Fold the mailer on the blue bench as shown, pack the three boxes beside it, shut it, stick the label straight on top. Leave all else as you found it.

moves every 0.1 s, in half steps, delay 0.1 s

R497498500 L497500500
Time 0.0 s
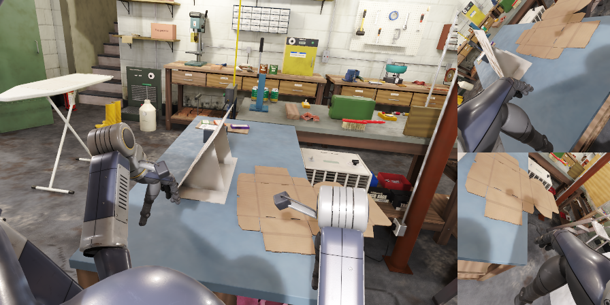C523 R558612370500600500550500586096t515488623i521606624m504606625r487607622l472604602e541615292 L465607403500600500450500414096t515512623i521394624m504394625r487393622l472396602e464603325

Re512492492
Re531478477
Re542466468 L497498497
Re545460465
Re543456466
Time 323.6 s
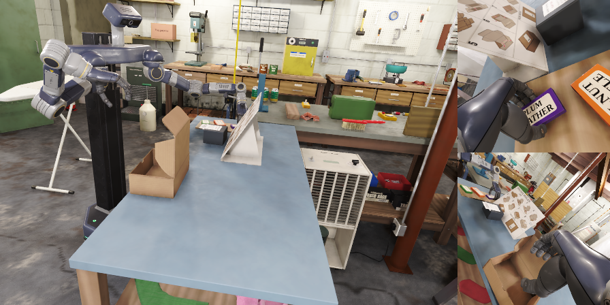C523 R403568513530594517581465547050t515514624i521579625m504580625r487580621l473582609e330580529 L525639693500600500482500598047t516484624i521422625m504421625r487422622l472424609e449594735

Lt500486498
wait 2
L497492500
L497480500
L500462500
L499448501
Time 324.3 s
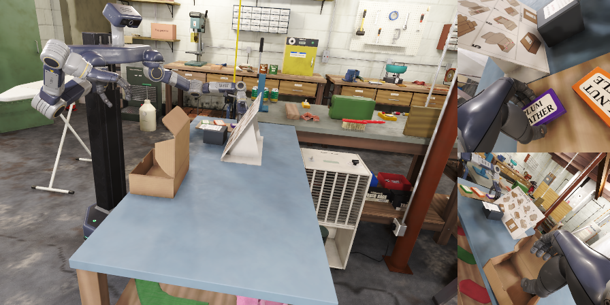C523 R403568513530594517581465547050t515514624i521579625m504580625r487580621l473582609e330580529 L525636692500600500482500598046t516484625i521422626m504422625r487422621l472426610e449594735

L499450501
L499460501
L499478499
hold
Lt499486497r501502500
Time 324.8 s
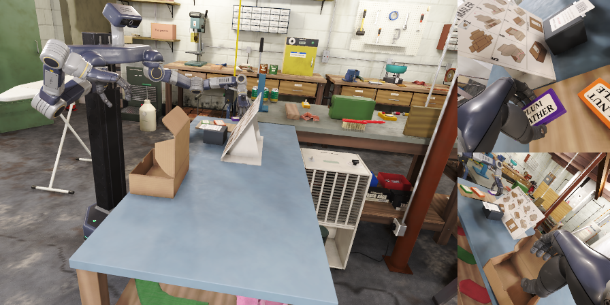C523 R403568513530594517581465547050t515514624i521579625m504580625r487580621l473582609e330580529 L525626692500600500482500598046t516484625i521422626m504422625r487422621l472426610e451590736

hold
L496496502
L482488502
L465480503e479504527
L450474499500496500500e468508536
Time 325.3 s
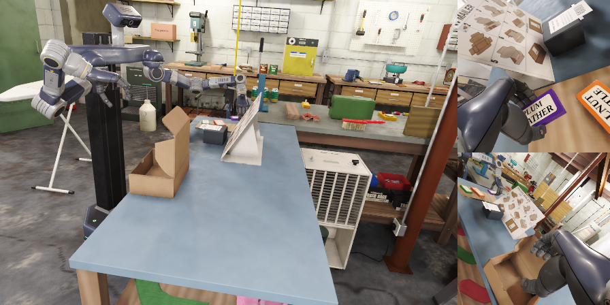C523 R403568512530594517581466547050t515514624i521579625m504580625r487580621l473582609e330580529 L522625692500600500482500598046t515484624i521423626m504422625r488422622l472426610e450590737

L443470486499492499500e464516535
L441472461499484499500e466522526
L443476435499474499500e471524517
L447478421497470497500e479520508
L451478416497470497500e492514500
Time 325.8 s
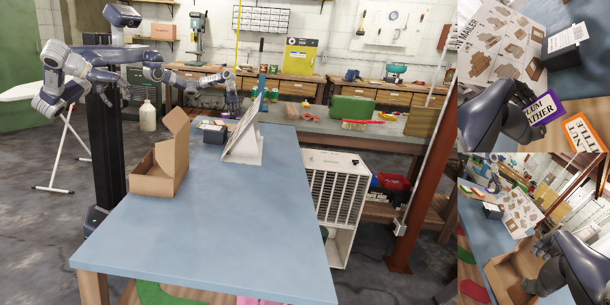C523 R403568513530594517581465547050t515514624i521579625m504580625r487580621l473582609e330581529 L507618682502600499467501594046t515484624i521423626m504422625r488422622l472426610e440595745

L454480416496472499500e504506493
L457482413496472499500e515500486
L461482412496474499500e526494477
L462484410497474497500
L464486409497476497500
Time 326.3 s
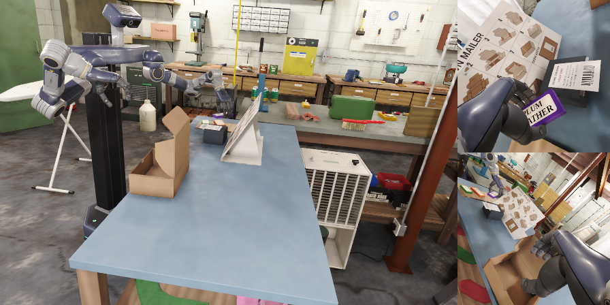C523 R403568512530594517581465547050t515514624i521579625m504580625r487580621l473582609e330581529 L496613658504600497444505583046t515484624i521423626m504422625r488422622l472426610e442596743

L464488411497476497500
L462490413497476497500e548482441
L458494412496476499500e548480431
L453496415496476499500
L446498419497476497500
